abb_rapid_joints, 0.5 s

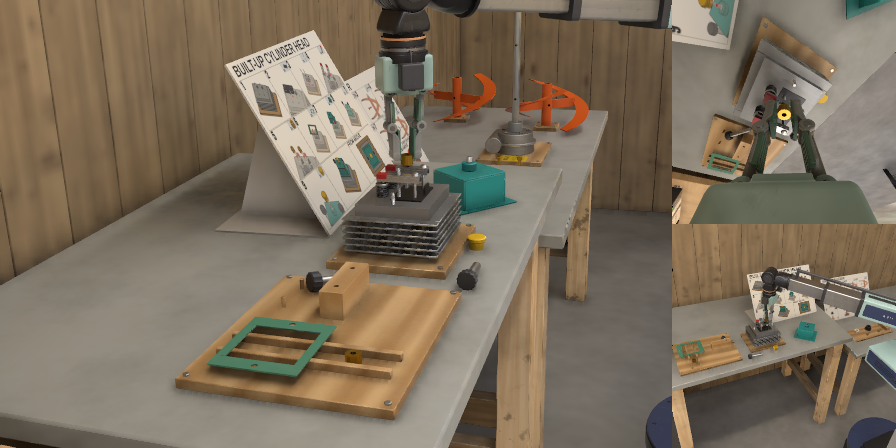R joints -46 96 148 146 0 -96 -76, 568 543 134, 0 0 -100, -84 -54 0, 17. Torso joints 604. Base. Camera 205 1755 446, 35 -88 -32, -94 -35 -4
MoveAbsJ [-46.3,96.0,148.4,146.3,0.1,-96.0,-76.3], vmax, fine, tool0;
g_MoveTo 16.8;
Set_torso [604.0];
Set_base [0.0,0.0,0.0];

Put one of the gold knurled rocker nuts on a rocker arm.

MoveAbsJ [-46.9,96.0,145.5,143.5,0.0,-96.0,-4.4], vmax, fine, tool0;
g_MoveTo 0.4;
Set_base [0.0,-0.1,0.0];
